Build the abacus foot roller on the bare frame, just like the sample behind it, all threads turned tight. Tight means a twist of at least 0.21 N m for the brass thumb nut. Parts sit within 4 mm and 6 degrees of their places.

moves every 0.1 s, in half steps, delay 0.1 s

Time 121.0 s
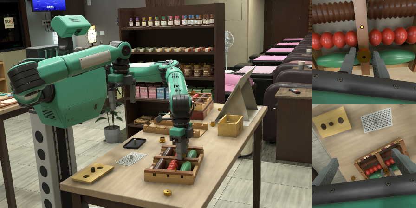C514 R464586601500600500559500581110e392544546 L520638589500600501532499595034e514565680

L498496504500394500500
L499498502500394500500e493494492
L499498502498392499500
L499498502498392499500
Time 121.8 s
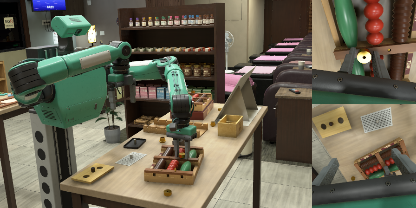C514 R464586601500600500559500581110e392544546 L520638589500600501414500551034e512562679

hold
L501498503500508500466
L498498504500544500500
L498498504500584500500
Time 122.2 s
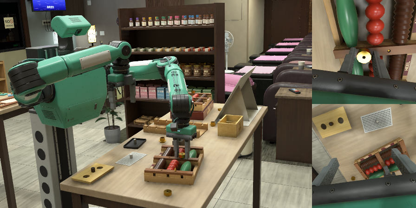C514 R464586601500600500559500581110e392544546 L520638589500600501417499555025e513562679

L499498502500604500500e499512497
L499498502500608500500
L499498502500608500500
L499498502499606502500e501516498
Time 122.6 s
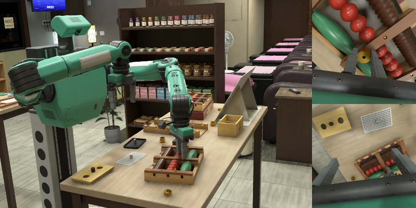C514 R464586601500600500559500581110e392544546 L520638589501600501477499597025e513565679

L499498502499606502500
L499498502500606500500e498512495
L499498502500608500500
L499498502500608500500e498512495
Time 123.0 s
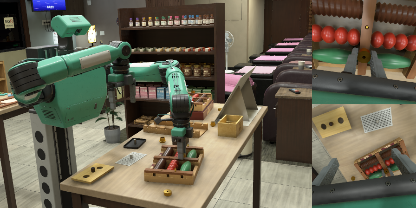C514 R464586601500600500559500581110e392544546 L520638589501600501552499585025e514567680

L499498502502606501500
L499498502502608501500e496510495
L499498502500608500500
L499498502500608500500e497506496
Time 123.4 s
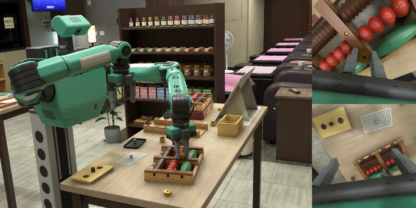C514 R464586601500600500559500581110e392544546 L520638589500600501597500523025e514568680

L499498502500608500500
L499498502500608500500
L499498502500606500500e497508496
L499498502500606500500
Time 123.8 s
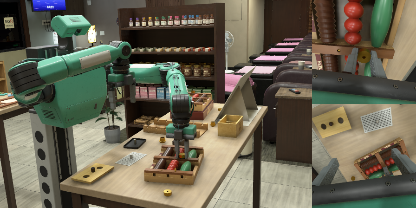C514 R464586601500600500559500581110e392544546 L520638589500600501585500447025e514569680

L498498504500608500500
L498498504502608501500e496510491
L498498504502606501500
L498498504500608500500
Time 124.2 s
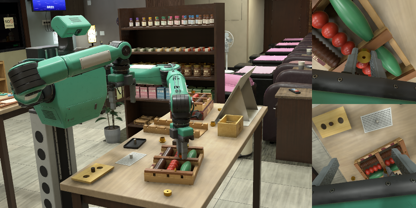C514 R464586601500600500559500581110e392544546 L520638589500600501523501403025e515570681

L498498504500608500500e497508496
L498498504500608500500
L498498504500608500500
Re502502501 L498498504500606500500e495506493
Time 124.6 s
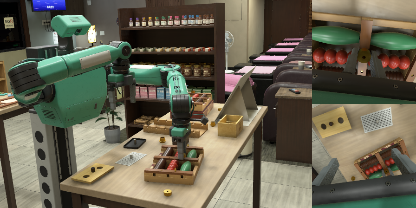C514 R464586601500600500559500581110e392544546 L520638589500600501447500415025e515572681

L498498504500606500500
L498498504500600500500
L498498504500564500500
L498498504500524500500
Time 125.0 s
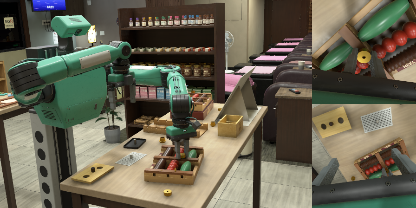C514 R464586601500600500559500581110e392544546 L520638589500600501404500472025e515573681

hold
hold
L498498504500458500510e495496493
L498498504500414500509
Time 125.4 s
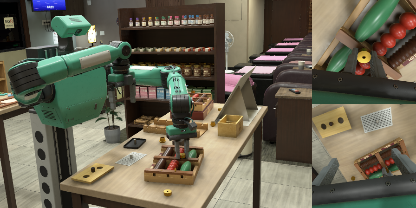C514 R464586601500600500559500581110e392544546 L520638589500600501404500473026e515572681

Re502502501 L501498503501394498500e495496493
L501500503500392500500
L499496502500392500500e496496495
L498496504500392500500
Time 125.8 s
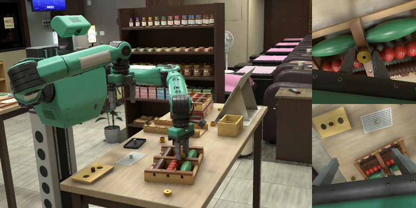C514 R464586601500600500559500581110e392544546 L520639589500600501449501414034e515571681

L499496502500394500500
L499500502500394500500e496500495
Re505510498 L501500503501392498500
L499498502501392498500
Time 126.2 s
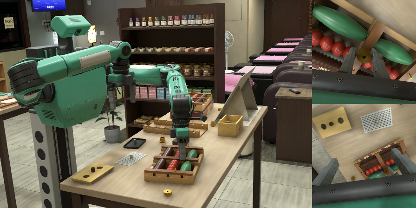C514 R464586601500600500559500581110e392544546 L520639589500600501524501403034e514570680

L498498504500394500500e496496498
L498498504498394499500
L501496503498394499500
L499496502500394500500e495498493
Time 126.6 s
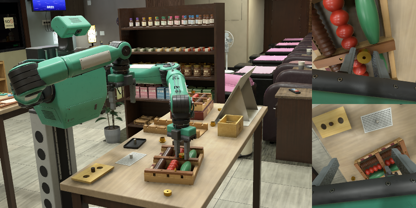C514 R464586601500600500559500581110e392545546 L520639589500600501586500449034e514569680

L499498502500392500500
L499498502500392500500
L498498504500392500500e496496495
L498498504500394500500
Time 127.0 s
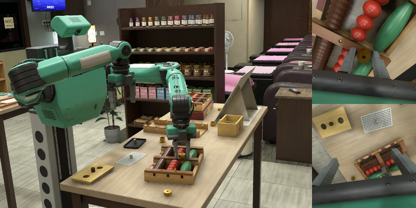C514 R464586601500600500559500581110e392545546 L520639589500600501597500525034e514568680

L499496502498394499500
L498498504500392500500e496496495
L499498502500392500500
L499498502500394500500e494492494
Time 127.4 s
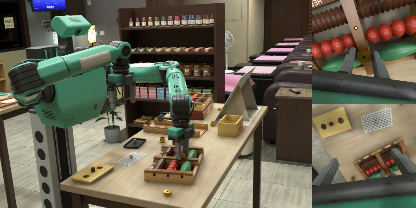C514 R464586601500600500559500581110e392545546 L520639589500600501551499586034e514566680

L499498502498394499500
L499496502498394499500
L498498504500394500500e495498493
L498498504500392500500
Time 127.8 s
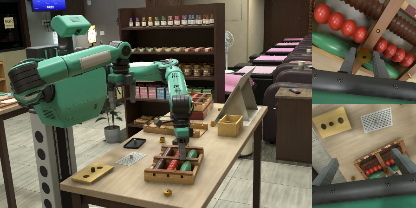C514 R464586601500600500559500581110e392545545 L520638589500600501476499597034e513564679

L499498502500392500500e493494492
L499498502500400500500
L499496502498438499500
L500498504498476499500
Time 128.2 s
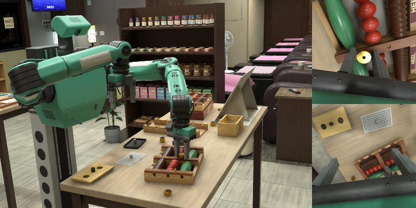C514 R464586601500600500559500581110e392545546 L520639589500600501417499556034e513563679

hold
hold
L499498502500546500466e497506496
L499498502500588500500
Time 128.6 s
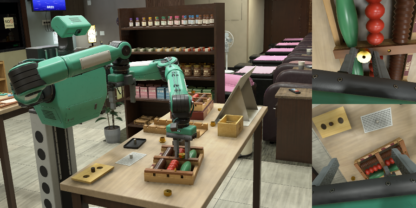C514 R464586601500600500559500581110e392545546 L520639589500600501416500554033e513563679

L499498502500606500500
L499498502500608500500e498512495
L499498502500608500500
L498498504500608500500
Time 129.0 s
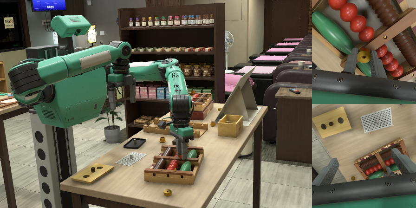C514 R464586601500600500559500581110e392545545 L520639589500600501478500598026e513565680

L498498504502606501500e497514496
L498498504502606501500
L498498504500608500500
L499498502500608500500e497512496
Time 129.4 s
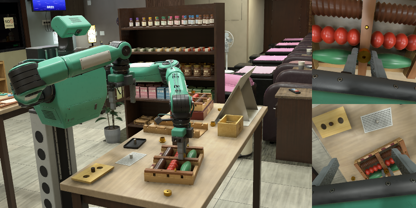C514 R464586601500600500559500581110e392545546 L520639589500600501553499585026e514567680

L498498504500608500500
L498498504500608500500e498508499
L498498504500606500500
L498498504500606500500e498510492
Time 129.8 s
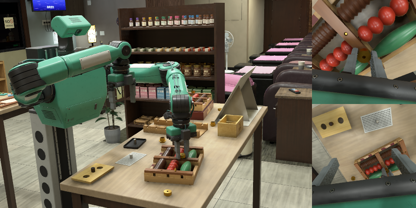C514 R464586601500600500559500581110e392545546 L520639589500600501598500522026e514568680

L498498504500608500500
L498498504500608500500
L498498504500606500500e498510492
L498498504500608500500
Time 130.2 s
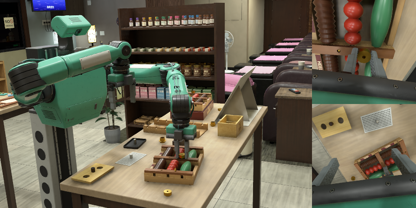C514 R464586601500600500559500581110e392545546 L520639589500600501584500446026e514570680

L498498504500608500500e497506496
L498498504500606500500
L498498504500606500500
L498498504502608501500e496510495
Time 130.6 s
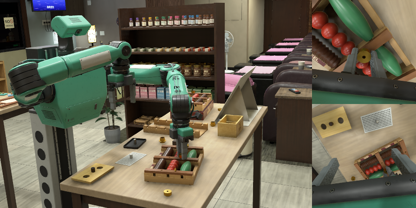C514 R464586601500600500559500581110e392545546 L520639589500600501522500402026e515571681

L498498504502608501500
L498498504500606500500e497502494
L498498504500606500500
L498498504500608500500
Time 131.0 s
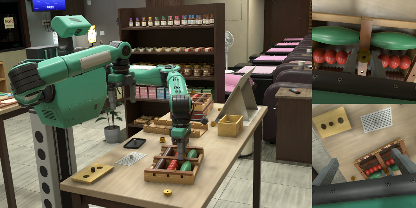C514 R464586601500600500559500581110e392545545 L520639589500600501447501415026e515571681

L498498504500608500500e497508494
L498498504500600500500
L499498502500564500500
hold
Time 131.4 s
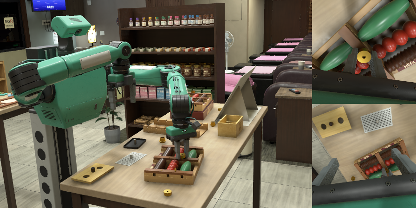C514 R464586601500600500559500581110e392545546 L520639589500600501404501473026e515573681

L498498504500504500500
hold
L498498504500492500510
L498498504500456500508
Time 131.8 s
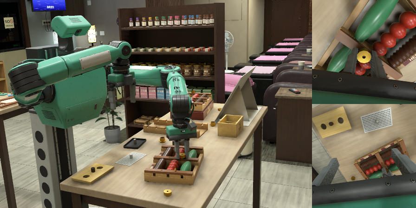C514 R464586601500600500559500581110e392545546 L520639589500600501403501477026e515573681

L499498502500418500500e495500493
L501498503500398500500
L501498503500392500500e496496495
L501500503500392500500
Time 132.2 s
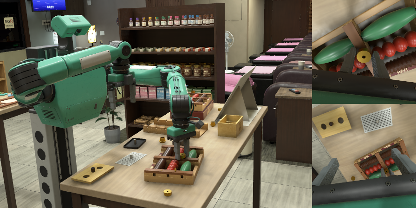C514 R464586601500600500559500581110e392545545 L520639589500600501432501427034e515572681

L499498502499394497500e496494495
L498498504501394498500
L499496502500392500500
L499498502498392499500e497498494
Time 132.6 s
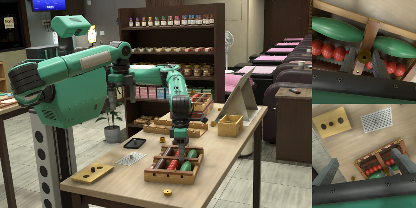C514 R464586601500600500559500581110e392545546 L520639589500600501504501400034e514571680

L499498502498394499500
L498496504500394500500
L498498504500392500500e496496495
L499498502500392500500
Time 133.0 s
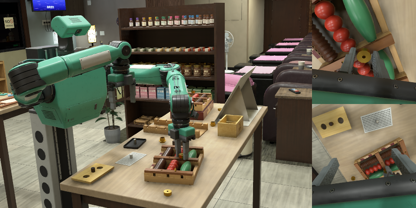C514 R464586601500600500559500581110e392545546 L520639589500600501574501432034e514570680

L499498502500394500500
L498498504500394500500e496498498
L499498502500394500500
L499496502498392499500e497496494
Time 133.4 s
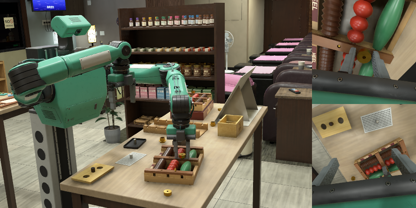C514 R464586601500600500559500581110e392545546 L520639589500600501600500504034e514569680

L498498504498392499500
L500498504500394500500e496492495
L499498502500394500500
L499498502500392500500
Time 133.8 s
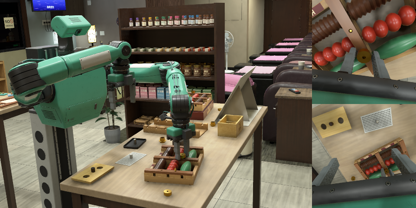C514 R464586601500600500559500581110e392545546 L520639589500600501568499573034e514567680

L499498502500392500500e495498493
L499498502500394500500
L499496502498394499500e496492495
L498498504498392499500
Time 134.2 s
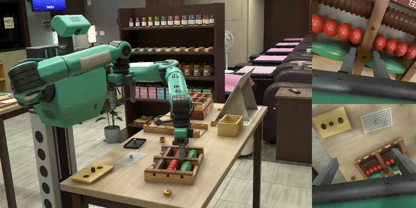C514 R464586601500600500559500581110e392545545 L520639589500600501496499600034e513565679

L500496504498400499500
L498498504500438500500
L499498502500476500500
hold
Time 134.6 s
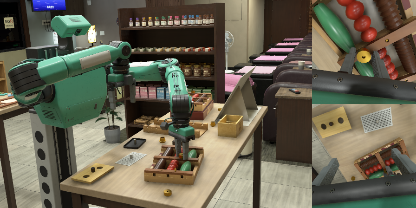C514 R464586601500600500559500581110e392545546 L520639589500600501442499582034e513564679

hold
L500500504500544500466e497502496
L500500504500588500500
L499498502500606500500
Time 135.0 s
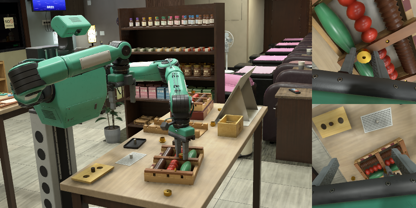C514 R464586601500600500559500581110e392545545 L520639589500600501460499592026e513564679

L499498502500606500500e498514495
L499498502500606500500
L499498502500608500500
L501498503500608500500e498510495
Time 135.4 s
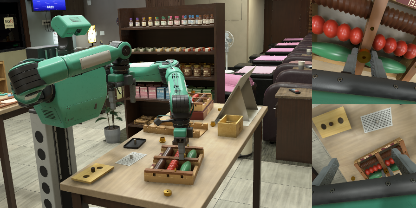C514 R464586601500600500559500581110e392545545 L520639589500600501536499593026e514567680

L499498502500606500500
L499498502500606500500
L499498502500606500500e498512492
L499498502500606500500
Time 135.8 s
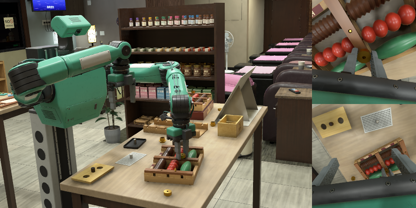C514 R464586601500600500559500581110e392545546 L520639589500600501591500541026e514568680

L499498502500606500500e497508496
L499498502500608500500
L499498502500608500500
L499498502500606500500e497506494
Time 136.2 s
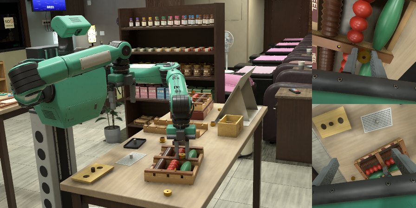C514 R464586601500600500559500581110e392545546 L520639589500600501593500464026e514570680

L499498502500606500500
L499498502500606500500
L498498504500608500500e498510495
L498498504500608500500
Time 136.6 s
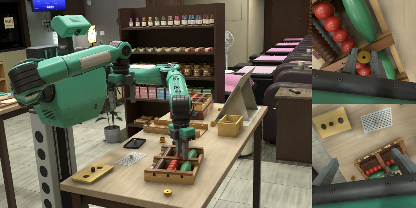C514 R464586601500600500559500581110e392545545 L520639589500600501541500409026e515571681

L498498504500606500500
L498498504500606500500e497506494
L498498504502606501500
L498498504502608501500
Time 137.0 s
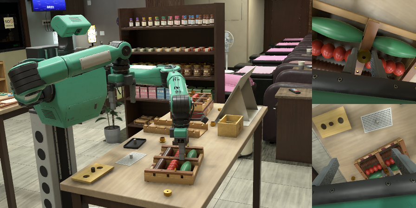C514 R464586601500600500559500581110e392545545 L520639589500600501465501406026e515572681

L498498504500608500500e497506494
L498498504500606500500
L498498504500598500500
L498498504500564500500
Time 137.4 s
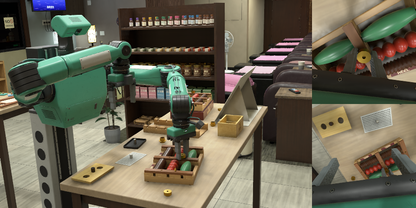C514 R464586601500600500559500581110e392545545 L520639589500600501409500458026e515573681

hold
L498498504500504500500
hold
L498498504500492500510
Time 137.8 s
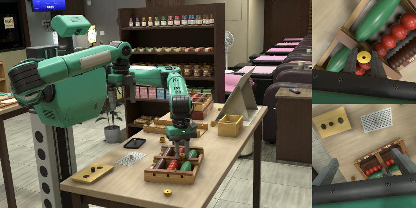C514 R464586601500600500559500581110e392545545 L520639589500600501403500476026e515573681

L498498504500456500508e497496494
L500498504500418500500
L501498503500398500500
Re502504501 L499500502500392500500e497498494
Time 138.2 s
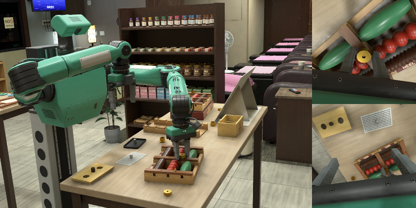C514 R464586601500600500559500581110e392544545 L520639589500600501420501440034e515573681

L499498502500392500500
L499496502501394498500
Re502502501 L499496502501394498500e496498495
L499498502498392499500
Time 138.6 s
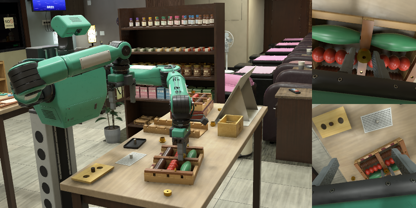C514 R464586601500600500559500581110e392544546 L520639589500600501486501401034e514571680

L499496502498392499500e497498496
L500498504500394500500
L498498504500394500500e496498491
L498498504500392500500
